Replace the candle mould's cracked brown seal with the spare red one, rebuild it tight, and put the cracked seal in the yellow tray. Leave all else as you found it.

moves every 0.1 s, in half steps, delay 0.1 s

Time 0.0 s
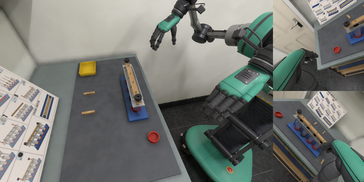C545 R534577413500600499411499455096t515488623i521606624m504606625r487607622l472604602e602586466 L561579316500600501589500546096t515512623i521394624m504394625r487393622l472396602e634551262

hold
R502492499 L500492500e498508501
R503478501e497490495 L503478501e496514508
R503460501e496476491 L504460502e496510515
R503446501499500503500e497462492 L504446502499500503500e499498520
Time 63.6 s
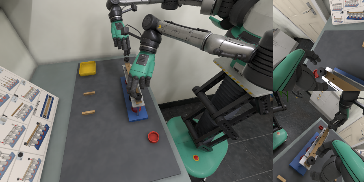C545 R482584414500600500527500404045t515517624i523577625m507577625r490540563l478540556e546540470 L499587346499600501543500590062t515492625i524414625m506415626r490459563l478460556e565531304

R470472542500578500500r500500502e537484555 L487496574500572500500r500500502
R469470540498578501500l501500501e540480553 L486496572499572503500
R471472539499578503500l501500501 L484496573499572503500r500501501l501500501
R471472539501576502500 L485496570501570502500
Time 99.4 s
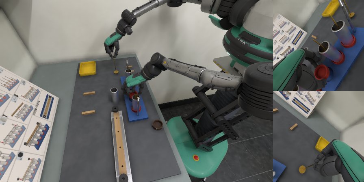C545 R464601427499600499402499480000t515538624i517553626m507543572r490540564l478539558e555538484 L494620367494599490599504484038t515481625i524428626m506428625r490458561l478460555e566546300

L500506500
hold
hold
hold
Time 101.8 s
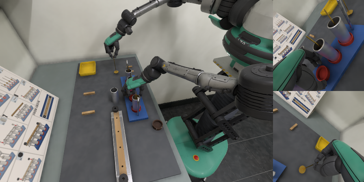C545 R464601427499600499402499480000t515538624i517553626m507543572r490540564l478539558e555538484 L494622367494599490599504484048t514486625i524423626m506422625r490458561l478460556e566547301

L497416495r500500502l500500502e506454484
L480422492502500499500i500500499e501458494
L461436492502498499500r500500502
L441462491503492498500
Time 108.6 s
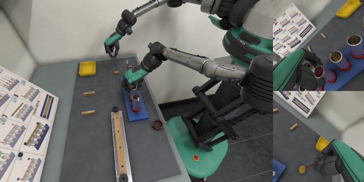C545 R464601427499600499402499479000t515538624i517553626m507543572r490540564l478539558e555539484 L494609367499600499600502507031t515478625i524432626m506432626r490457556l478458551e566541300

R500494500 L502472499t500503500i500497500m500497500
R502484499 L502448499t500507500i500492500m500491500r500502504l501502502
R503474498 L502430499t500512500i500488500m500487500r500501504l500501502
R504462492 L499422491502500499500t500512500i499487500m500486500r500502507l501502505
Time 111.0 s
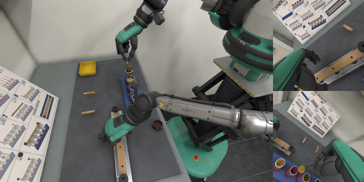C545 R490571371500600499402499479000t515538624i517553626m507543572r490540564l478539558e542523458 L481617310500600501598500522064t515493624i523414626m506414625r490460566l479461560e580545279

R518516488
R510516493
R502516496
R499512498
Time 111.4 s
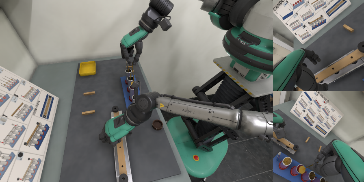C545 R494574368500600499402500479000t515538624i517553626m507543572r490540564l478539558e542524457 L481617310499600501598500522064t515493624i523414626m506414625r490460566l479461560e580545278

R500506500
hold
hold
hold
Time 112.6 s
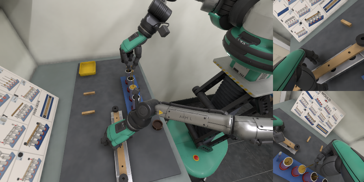C545 R493578367500600499402500479000t515538624i517553626m507543572r490540564l478539558e541526456 L481626310499600502598500521064t515493624i523414626m506414625r490460566l479461560e579550280

R502514499t500501500i500498500 L500510500
R500508500
R500504500
Ri500498499
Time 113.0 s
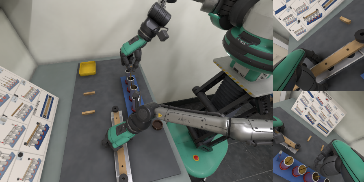C545 R493581367500600499402500479000t515539624i517552626m507543572r490540564l478539558e541527455 L482629310499600501598500521064t515493624i523414626m506414625r490460566l479461560e579551280

Rt500502499i500498499
hold
hold
R503508501t500502500
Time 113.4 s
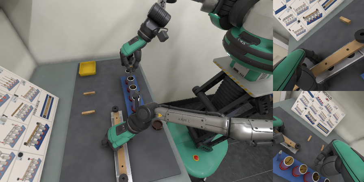C545 R493582367500600499402500479000t515539624i517551625m507543572r490540564l478539558e541527455 L482629310499600501598500521064t515493624i523414626m506414625r490460566l479461560e579551280

R503520501e500500500
R504538502
R506550501
R506558501
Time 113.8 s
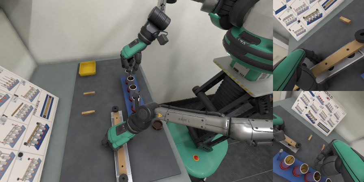C545 R493585367500600499402499479000t515539624i517551625m507543572r490540564l478539558e541528455 L482629310499600501598500521064t515493624i523414626m506414625r490460566l479461560e579551280

R504554499
R503544501
R503532501
R501520502
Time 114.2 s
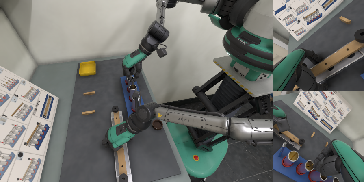C545 R494596368500600499402500479000t515539624i517551625m507543572r490540564l478539558e540533455 L482629310499600501598500521064t515493624i523414626m506414625r490460566l479461560e579551280

R500510500
R500504500
hold
hold
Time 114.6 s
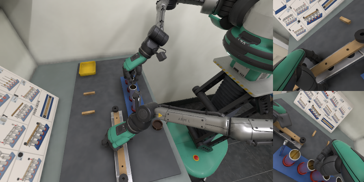C545 R494599368500600499402500479000t515540624i517550625m507543572r490540564l478539558e540534455 L482629310499600501598500521064t515493624i523414626m506414625r490460566l479461560e579551280

hold
Rt500500499i500500501 Lt500493500i500504499m500506500
Rt500496500i499506501m500500501l501500501 Lt500487500i500510499m500511500
Rt500492500i499511500m500500502r500500501 Lt500487501i500511500m500512500
Rt500491501i499512500r500500502l500500502 Lt500494500i500512500m500511500
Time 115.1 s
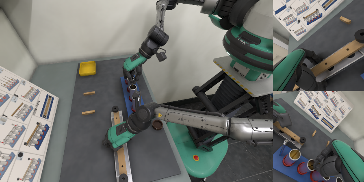C545 R494599368500600499402500479000t515538624i516552626m507543573r490540564l479539558e540534455 L482629310499600501598500521049t515485624i523421625m506421625r490460566l479461560e579551280

Ri499509499 Lt501486498i500505499m500506498r500500499l500500499
Lt503469493i499511498m500512496r500500497l500500497
Rt500499500 Lt504456485i498517496m499517493
Lt504458486m499519493r500500497l501500497
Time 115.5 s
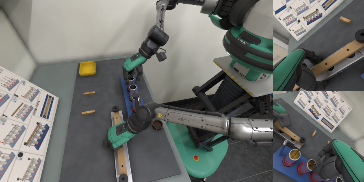C545 R494599368500600499402500479007t515531625i515563625m507543574r490540566l478539560e540534455 L482629310499600501598500521046t515484624i524423625m506423625r490460564l479461558e579551280

R500496500 L500498500t504457485i498522495m499522493r500500497
R500488500 L500496500r500500497l501499498
R500472500e502484503 L500486500r500500497l500500498
R500454500e503474501 L500472500
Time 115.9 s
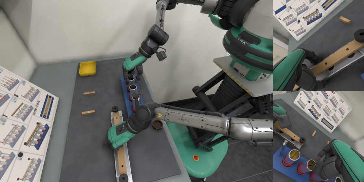C545 R494598368500600499402500479007t515531624i515563625m507543574r490540566l478539560e540534455 L482629310500600501598500521045t515483624i523423625m506423625r490460561l479460555e579551280

R499438503e506472508 L500452500r500499497l500500498
R499428510e508468512 L500434500
R492432527500496500500 L501420502
R482446548500494500500 L499414503r500499498l500499499e505458489
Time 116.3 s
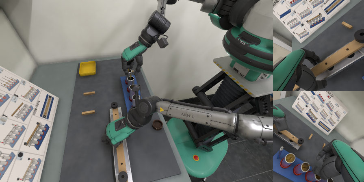C545 R493585369500600499402499479007t515531624i515563625m507543574r490540566l478539560e541529456 L482619309499600501598500521045t515483624i523423625m506423625r490459558l479460553e580548279

R472462574500490500500 L498416508
R466474593500488500500 L498422518
R460482606500486500500 L497430538r500498499l500499499
R459486612500484500500e546508575 L494442559
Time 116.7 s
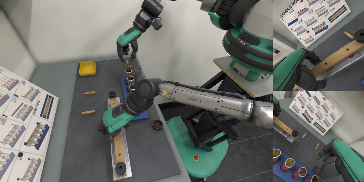C545 R487578384499600499404499472007t515531624i515563625m507543574r490540566l478539560e545527468 L481603312499600502598501521045t515483624i523423625m506423625r490459556l478459552e581540277

R459486612500484500500 L491450576497500499500
R459484612500486500500 L489456584
R459490612500486500500 L491462590
R458486610500484500500 L490462593e465484552
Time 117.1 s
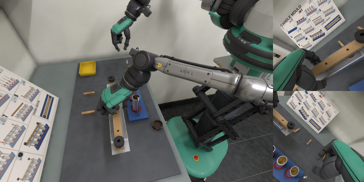C545 R479575406499600499407499462007t515531624i515563625m507543574r490540566l478539560e554529482 L479594327500600500598500521045t515483624i523423625m506423625r490457556l478458551e575536283

R461486603500486500500 L495468597e466482557
R466488593500488500500 L499476599e466486561
R472490574500490500500 L504482603e468490564
R481492551500492500500 L510490604e473494564
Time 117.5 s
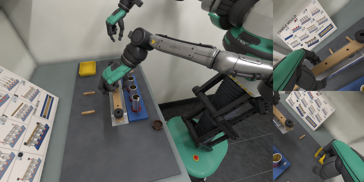C545 R471573426499600499411499454007t515531624i515563625m507543574r490540566l478539560e560532489 L478589346500600500598500521045t515483624i523423625m506423625r490457556l478458551e569533294

R492494527 L518494599e477498559
L527496588e485496546
R501500502 L539498573e489494534
L551496558e497490514
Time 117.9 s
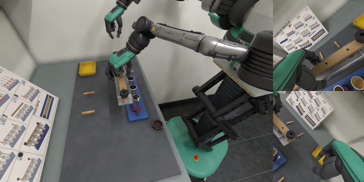C545 R470573432499600498413499452007t515531624i515563625m507543574r490540566l478539560e561533490 L482588365500600500598500521045t515483624i523423625m506423625r490457556l478458551e564533306

L552502542e499492506
L544506530
L531512520
L518516512
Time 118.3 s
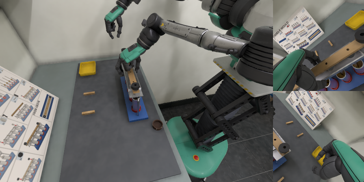C545 R470573432499600498412499452007t515531624i515563625m507543574r490540566l478539560e561533490 L491589374499600500598501521045t515483624i523423625m506423625r490457556l478458551e564531308

L506516506500500500500
L501512502
L500504500
hold
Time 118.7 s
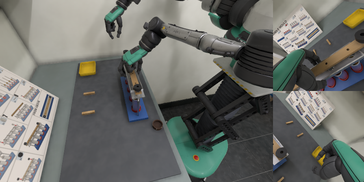C545 R470573431499600499412499452007t515531624i515563625m507543574r490540566l478539560e561533490 L492593375499600500598501521045t515483624i523423625m506423625r490457556l478458551e563533308

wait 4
L502496499
hold
hold
hold
L502500499503500501500
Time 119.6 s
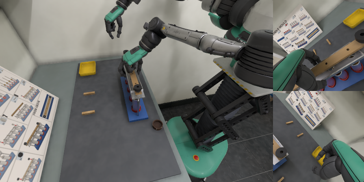C545 R470573431499600499412499452007t515531624i515563625m507543574r490540566l478539560e561533490 L492592375499600500598501521045t515483624i523423625m506423625r490457556l478458551e563533308

L502502499
L502504499506500501500
L503502501506500501500
hold
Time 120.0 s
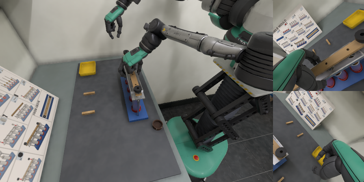C545 R470573431499600498412499452007t515531624i515563625m507543574r490540566l478539560e561533490 L493593375499600503598501521045t515483624i523423625m506423625r490457556l478458551e564533307

L500498500
hold
hold
hold
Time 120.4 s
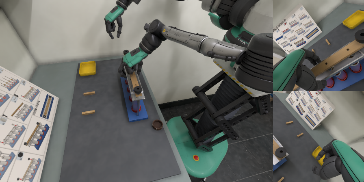C545 R470573431499600498412499452007t515531624i515563625m507543574r490540566l478539560e561533490 L493594375499600504598500522045t515483624i523423625m506423625r490457556l478458551e564534307

L502498499
L502500499
L500506500
L500510500
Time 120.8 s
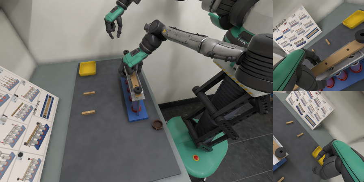C545 R470573431499600499412499452007t515531624i515563625m507543574r490540566l478539560e561533490 L493594375499600504598501522045t515483624i523423625m506423625r490457556l478458551e564534306

L500510500
L502506499
L502502499
hold
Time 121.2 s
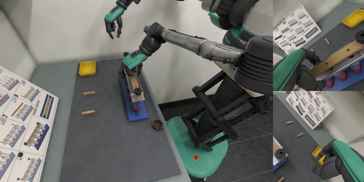C545 R470573431499600499412499452007t515531624i515563625m507543574r490540566l478539560e561533490 L492596374499600504598501522045t515483624i523423625m506423625r490457556l478458551e564535307

hold
L500500500
L500502500
L503508501
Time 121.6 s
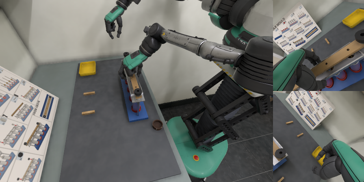C545 R470573431499600499412499452007t515531624i515563625m507543574r490540566l478539560e561533490 L492597374499600504598501522045t515483624i523423625m506423625r490457556l478458551e564535307

L503510501
L503514501
L500514500
L500514500
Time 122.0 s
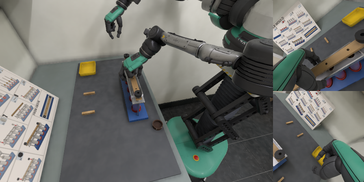C545 R470573431499600499412499452007t515531624i515563625m507543574r490540566l478539560e561533490 L493599375499600504598500522045t515483624i523423625m506423625r490457556l478458551e564537307

L500512500
L503510501
L503508501
L500504500
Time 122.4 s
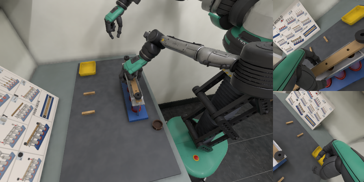C545 R470573431499600499412499452007t515531624i515563625m507543574r490540566l478539560e561533490 L493602375499600504598500522045t515483624i523423625m506423625r490457556l478458551e563538307

L500500500
Lt503457484m500522493
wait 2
L500498500
L502502499
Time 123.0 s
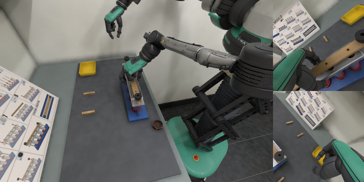C545 R470573431499600499412499452007t515531624i515563625m507543574r490540566l478539560e561533490 L493603375499600504598500522045t515483624i523423625m506423625r490457556l478458551e563539307

L503506501
L503508501e498500504
Le498498504
L500500500
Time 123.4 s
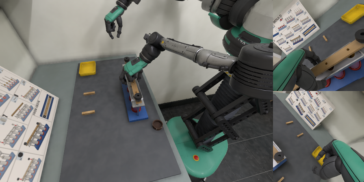C545 R470573431499600499412499452007t515531624i515563625m507543574r490540566l478539560e561533490 L493605375499600504598501522045t515483624i523423625m506423626r490457556l478458551e563539307

hold
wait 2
Rt500498500i500503501m499500501
Rt500490502i500513503m499501512
Rt500475502i502526502m498510532
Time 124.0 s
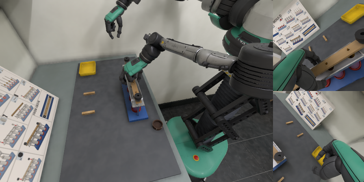C545 R470573431499600498412499452010t515529625i515565626m506543575r490540566l478539560e561533490 L493605375499600504598501522045t515483624i523423625m506423626r490457556l478458551e563539307

Rt500465500i505533499m498538546
Rt500469497i506529496m500559536
Rt500481496i506516496m502544516
Ri504506498m502527502
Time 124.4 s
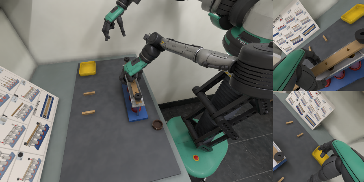C545 R470573431499600499412499452089t515492624i521603625m505590626r490540566l478539560e561533490 L493605375499600504598501522045t515483624i523423625m506423626r490457556l478458551e563539307

Rt500497499
hold
Rt500506501i500490501m500493499 Lt501477495i499511498m500512497
Rt500512501i500485501m500489499 Lt499500500i500501500m500501500
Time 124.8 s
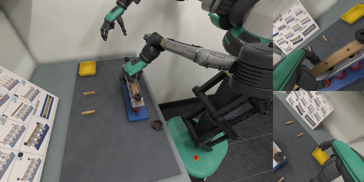C545 R470573431499600498412499452096t515488623i524605624m506605626r490540566l478539560e561533490 L493605375499600504598501522045t515483624i523423625m506423626r490457556l478458551e563539307

Rt500516501i500486501m500489500 Lt500501500i500499500m500499500
Rt500513500i500488500m500489500 L502496499t500501500i500498500m500498500
R502498499500496500500t500513500i500488500m500488500 L502490499t500501500i500498500m500498500
R504500495500488500500t500513500i500489500m500488500 L502482499t500501500i500498500m500498500
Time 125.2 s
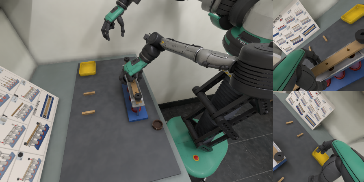C545 R470573431499600499412499452067t515505624i524586625m506590625r490540566l478539560e561533490 L493604374499600504598501522051t514486625i524420625m506420626r490457556l478458551e563539307

R509502489500472500500t500513500i500489500m500488500 L501468502497500499500t500506500i500494500m500495500r500502504l500501503
R514504481500452500500t500509500i500495500m500489500e491498494 L500452500t500504500i500496500m500497500r500501504
R519506475500436500500t500502500i500496500m500495500 L499436498496498498500t501502500i500499500m500500499r500502507l501502506
R522506471500426500500t500502500m500497500 L502432492496492498500t501499500i500502500l500500503e502462503
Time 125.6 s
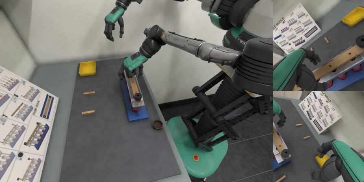C545 R472573429500600499426499432040t515519624i524574626m506575625r490540566l478539560e561533489 L493597374499600503598501522059t514490625i524416625m506416626r490458559l478459554e563536307

R523508470500422500500t501507499i500494499m500496499r500500499l501500499 L506440479496478498500m500501500r500501505l500500503e504464502
R522508471500422500500t500501500i500499500m500499500r500501500l501500500 L509458460497460499500t500499500r500500502l500500502e504470499
R523510470500422500500t500499500i500501500 L512474442499444498500r500500502l501501503
R523508470500422500500 L514484431500434500500
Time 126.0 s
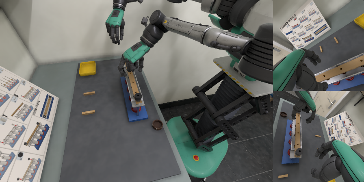C545 R476575423500600499470499404034t515522624i524571625m506572625r490540566l479539560e556535484 L494586369499600500592500540057t515489625i524417625m506418625r490460565l478460558e564530307

R523506470500422500500 L517488424500428500500
R522508471500422500500 L517490421499424498500
R522508471500422500500r500499500 L517492421499424498500e500498500
R522508471500422500500 L517492424499426498500e500498500
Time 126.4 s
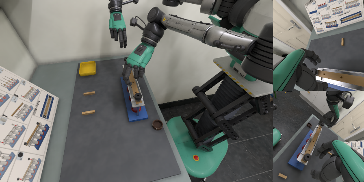C545 R481577417500600499524499403037t515520624i524573625m506573625r490541566l479539560e548537474 L497584354499600501562500579057t515489625i524417625m506418625r490460566l479461560e565529306

R522510471500426500500 L515496432500434500500e501500497
R520514472500434500500 L511506445500446500500e501504497
R516522480502448499500 L509514463499464498500
R509534489502468499500 L505518482499482498500e499494506
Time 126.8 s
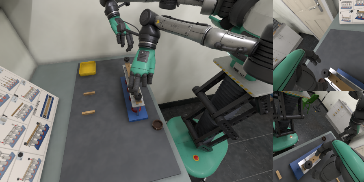C545 R485579411500600498567499426037t515520624i524573625m506573625r490540566l479539560e541537461 L500584342499600501524499597057t515489625i524417625m506418625r490460566l479461560e565529305

R504536495501486502500 L501512494
R502528499501496502500
R501516502
R500506500500500500500
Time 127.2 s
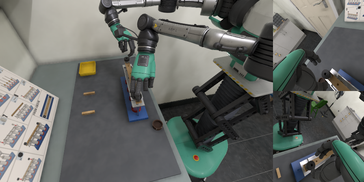C545 R485585410500600499574500433037t515520624i524573625m506573625r490540566l479539560e540540457 L500586340500600500520500598057t515489625i524417625m506418625r490460566l479461560e565528305

R502502499
hold
hold
R498506501 L501508502t500498500i500503500m500503500
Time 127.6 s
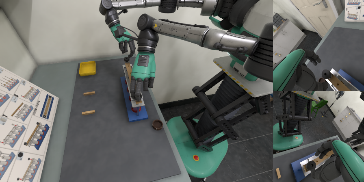C545 R486586410500600499574500433037t515520624i524573625m506573625r490540566l479539560e540540457 L500586340500600500520500598057t515489625i524417625m506418625r490460566l479461560e565528305

R498516501 L501516502t500492500i500505500m500505500
R497528499 L501530502t500490500i500505500m500505500
R497536499 L500536500499500498500t500496500i500505500m500505500
R499532498e497506495 L500534500t500496500i500505500m500505500
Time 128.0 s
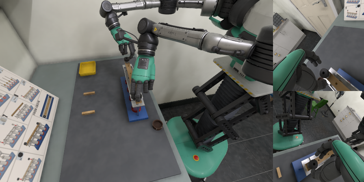C545 R485590410500600499574500433037t515520624i524573625m506573625r490540566l479539560e540541456 L500590341500600500520500598044t515481625i524422625m506423625r490460566l479461560e565530306

R499524498 L500522500i500501500m500502500
L500512500t500491499i500504500m500504499r500500498l500500498
Lt500499500i500501500m500502500r499500500l500501500
Li500501500m500501500l500500501
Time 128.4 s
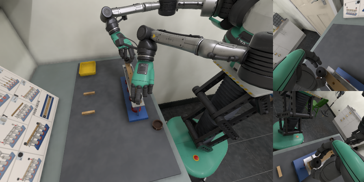C545 R485594410500600499574500433037t515520624i524573625m506573625r490540566l479539560e540543456 L500594341501600500520500598034t515476624i524427625m506428625r490460565l479461559e564532306

Lm500499500r500500501l500500501
hold
R500500500500502500500t500505500i500495500m500495500 Lt500494500i500506500m500506500
Rt500511500i500489500m500489500 L500498500500502500500t500489500i500511500m500511500
R501500502500502500500t500503500i500497500m500497500 Lt500495499i500502500m500501500
R501500502500504500500t500505499i500498499m500498499r500501499l500500499 L502498499500504500500t501492498i500502499m500501499r500500498l500500498
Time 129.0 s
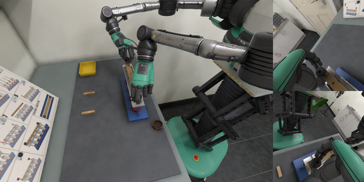C545 R485594410499600499573500432027t515525624i524567625m506568625r490540566l479539560e540543456 L500594341501600500520500598026t515474625i524433626m506433625r490460566l478461560e564532306

R500500500500512500500t501509497i499497498m500498498r500500497l500500497 L502500499500512500500t501487496i499503498m500503498r500500497l501500497
R502498499500526500500t501512497i499494499m500495498 L500500500500526500500t501486496i499505498m500505498r500500497
R502498499500552500500r500500497l501500497 L499498498500552500500t501486496i499506499m500505498r500500497l501499497e517482460
R502498499500582500500i499494499m500495499r500500497l501501497 L501498497500582500500r500500497
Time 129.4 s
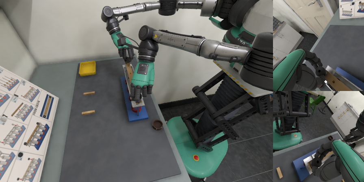C545 R485595410500600499567500426023t515528624i524566625m506566624r490540564l479539557e541543459 L500594341501600500529500596023t516472624i523434625m506434624r490460563l479461557e565532304

R502498499500604500500t502512498m500495499r500500497e553494604 L501498497500604500500i500505499r500500497l500500498
R502498499498612501500t502513497i499493498r500500497l500500498 L500498500502614499500r500500497l500500498
R502500499498612501500m500495498r500500497l500500498 L500498500503612501500l500500498e554492416
R502500499498608501500l500500498 L500498500503608501500r500499497l500499498
